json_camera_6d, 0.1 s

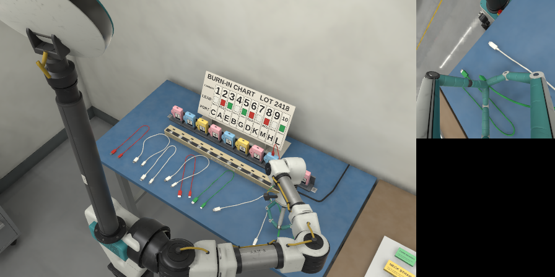R 274 373 1625, -12 91 39, 32 -34 88, 0, tips 0 0 165, 8 4 168, -7 4 168. Base. Camera 2300, -4 -66 -75
{"arm": {"position": [0.274, 0.373, 1.625], "rotation": [-0.940, -0.231, 0.250, 0.318, -0.341, 0.884], "gripper": 0.000, "thumb": [0.000, 0.000, 0.165], "index": [0.008, 0.004, 0.168], "middle": [-0.007, 0.004, 0.168]}, "base": [0.000, 0.000, 0.000]}

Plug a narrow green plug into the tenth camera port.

{"arm": {"position": [0.276, 0.364, 1.621], "rotation": [-0.919, -0.245, 0.307, 0.379, -0.348, 0.858], "gripper": 0.000, "thumb": [0.000, 0.006, 0.162], "index": [-0.003, -0.001, 0.161], "middle": [0.004, -0.002, 0.161]}, "base": [0.000, 0.000, 0.000]}
